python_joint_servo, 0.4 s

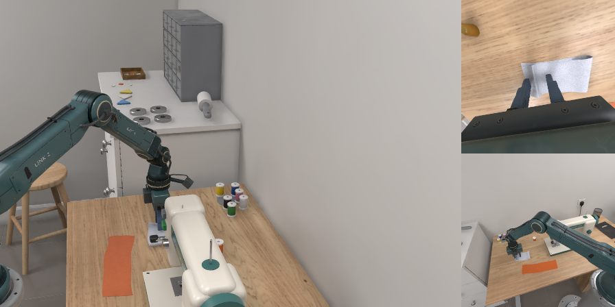R joints -1 67 69 0 45 46, 590 7 18, 0 0 -100, -71 -70 0, 32. Camera -417 -744 784, 81 42 -40, 47 -88 3
arm.servo_j([-0.013, 1.165, 1.196, 0.004, 0.778, 0.803])
arm.gripper.move(0.032)

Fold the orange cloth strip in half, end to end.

arm.servo_j([-0.017, 1.114, 1.249, 0.004, 0.775, 0.824])
